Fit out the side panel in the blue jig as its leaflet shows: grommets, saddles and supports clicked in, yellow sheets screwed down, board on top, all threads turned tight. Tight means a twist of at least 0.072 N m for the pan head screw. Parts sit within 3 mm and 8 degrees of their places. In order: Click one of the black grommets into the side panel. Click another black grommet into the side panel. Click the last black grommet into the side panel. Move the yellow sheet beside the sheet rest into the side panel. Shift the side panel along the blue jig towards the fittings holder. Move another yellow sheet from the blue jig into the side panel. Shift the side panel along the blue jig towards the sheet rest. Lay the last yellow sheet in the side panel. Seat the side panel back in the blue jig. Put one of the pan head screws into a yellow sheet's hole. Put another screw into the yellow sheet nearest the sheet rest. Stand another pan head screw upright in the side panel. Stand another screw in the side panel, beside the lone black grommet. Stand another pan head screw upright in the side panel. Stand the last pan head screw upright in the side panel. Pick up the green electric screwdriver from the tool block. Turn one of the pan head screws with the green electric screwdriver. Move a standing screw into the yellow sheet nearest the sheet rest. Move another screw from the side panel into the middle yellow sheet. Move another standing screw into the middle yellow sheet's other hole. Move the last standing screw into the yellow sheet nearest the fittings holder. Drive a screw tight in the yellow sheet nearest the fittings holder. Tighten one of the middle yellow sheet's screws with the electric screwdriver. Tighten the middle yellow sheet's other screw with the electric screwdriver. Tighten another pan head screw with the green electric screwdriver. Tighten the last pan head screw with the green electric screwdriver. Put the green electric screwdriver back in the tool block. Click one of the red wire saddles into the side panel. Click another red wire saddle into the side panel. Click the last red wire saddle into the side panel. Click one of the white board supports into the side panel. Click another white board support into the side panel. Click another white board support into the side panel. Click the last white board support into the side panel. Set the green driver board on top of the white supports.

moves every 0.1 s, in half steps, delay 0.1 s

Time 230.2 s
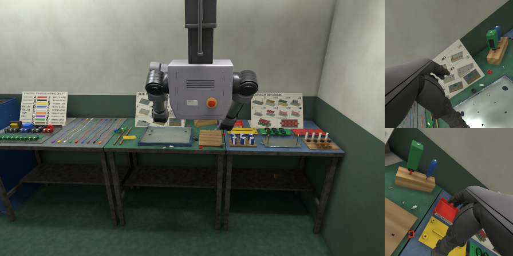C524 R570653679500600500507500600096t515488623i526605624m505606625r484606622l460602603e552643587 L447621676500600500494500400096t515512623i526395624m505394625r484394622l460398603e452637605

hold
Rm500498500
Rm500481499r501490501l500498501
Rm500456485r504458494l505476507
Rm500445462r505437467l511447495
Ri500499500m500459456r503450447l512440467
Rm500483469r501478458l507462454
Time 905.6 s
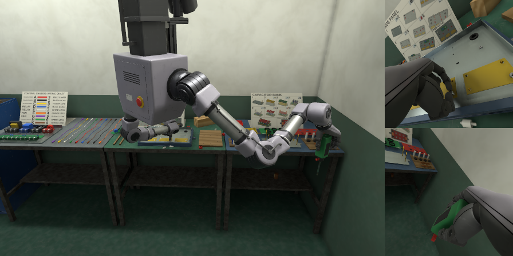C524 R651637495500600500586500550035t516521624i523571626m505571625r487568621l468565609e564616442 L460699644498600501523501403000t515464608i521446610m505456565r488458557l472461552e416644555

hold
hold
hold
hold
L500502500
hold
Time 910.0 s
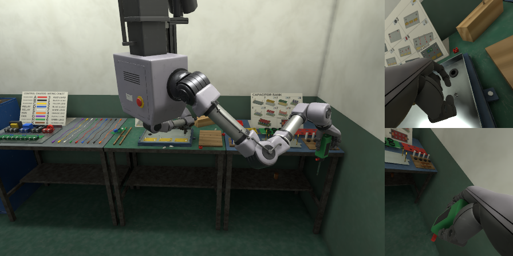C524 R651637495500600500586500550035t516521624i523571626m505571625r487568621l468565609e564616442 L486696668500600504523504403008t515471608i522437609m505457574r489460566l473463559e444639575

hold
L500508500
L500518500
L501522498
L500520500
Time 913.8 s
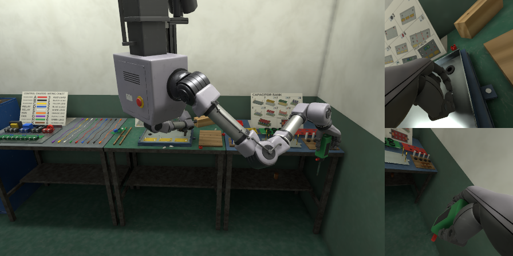C524 R651637495500600500586500550035t516521624i523571626m505571625r487569621l468565609e564616442 L486701668500600504523504403000t515464608i521447609m505456566r488459559l473461553e445639576

L502486501m500499498r500499498l500499498
L502482501
L500480500
L500486500
hold
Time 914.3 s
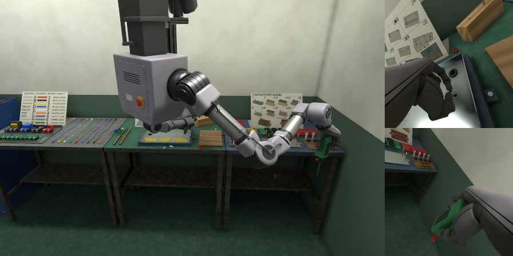C524 R651637495500600500586500550035t516521624i523571626m505571625r487569621l468565609e564616442 L486697668500600504523504403000t515464608i521447610m505455564r488458557l472460551e444639575

hold
Lm500500499r500499499
hold
L495496495
L484490483501500498500
L472490472
L465496466
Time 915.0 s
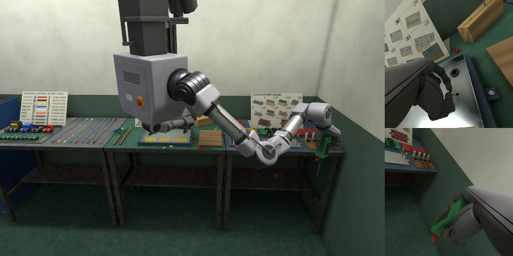C524 R651637495500600500586500550035t516521624i523571626m505571625r487569621l468565609e564616442 L484695666501600505523504403000t515464608i521447610m505455563r488457556l472460551e441640574

L464500464
L463500461
L464502464
L469504469
L477506475
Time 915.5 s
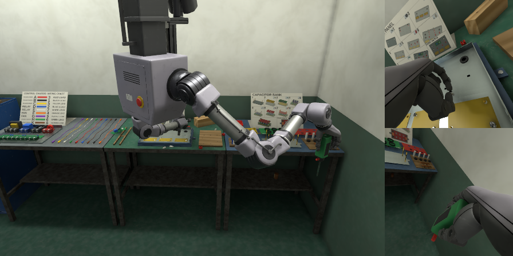C524 R651637495500600500586500550035t516521624i523571626m505571625r487569621l468565609e564616442 L475695657501600505523504403000t515464608i521447610m505455563r488457556l472460551e430644564

L484510483
L490510491
L497506497
hold
hold
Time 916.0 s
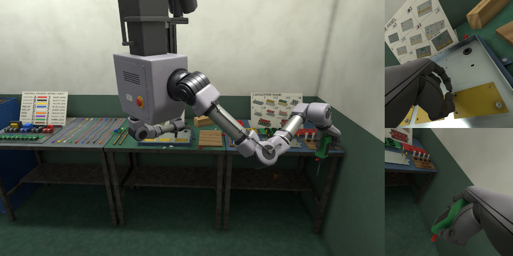C524 R651637495500600500586500550035t516521624i523571626m505571625r487569621l468565609e564616442 L470697652501600504523504403000t515464608i521447610m505455563r488457556l472460551e425644561

hold
L502504501496500501500
L502506501492500500500
hold
hold
